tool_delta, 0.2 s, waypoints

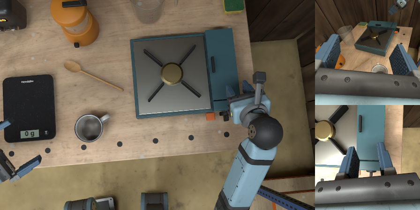R 226 829 139, -16 71 69, 97 -2 24, 36. L -292 672 -4, 84 7 54, 48 37 -79, 94. Camera 1030, 1 99 12, 100 -1 0

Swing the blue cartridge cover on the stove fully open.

R527491538496483507500 L500500500
